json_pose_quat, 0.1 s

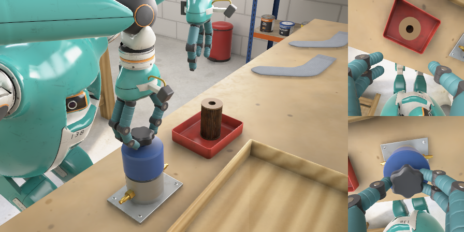R 422 -202 1001, -1 -1 -100, -42 -91 1, 37, tips 0 -29 146, 12 26 146, -12 26 145. L 460 59 1062, 0 0 -100, -1 -100 0, 67, tips 0 43 146, 12 -42 146, -12 -41 146. Base. Camera 653 -664 1365, -28 80 -54, 94 33 -1
{"right": {"position": [0.422, -0.202, 1.001], "rotation": [0.004, 0.976, -0.217, -0.005], "gripper": 0.037, "thumb": [0.000, -0.029, 0.146], "index": [0.012, 0.026, 0.146], "middle": [-0.012, 0.026, 0.145]}, "left": {"position": [0.460, 0.059, 1.062], "rotation": [0.000, -1.000, 0.004, -0.002], "gripper": 0.067, "thumb": [0.000, 0.043, 0.146], "index": [0.012, -0.042, 0.146], "middle": [-0.012, -0.041, 0.146]}, "base": [0.000, 0.000, 0.000]}

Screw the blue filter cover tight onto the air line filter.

{"right": {"position": [0.422, -0.202, 0.999], "rotation": [0.008, 0.893, -0.451, -0.008], "gripper": 0.023, "thumb": [0.000, 0.004, 0.133], "index": [0.012, 0.001, 0.137], "middle": [-0.012, -0.001, 0.134]}, "left": {"gripper": 0.068, "index": [0.012, -0.041, 0.146], "middle": [-0.012, -0.042, 0.146]}}
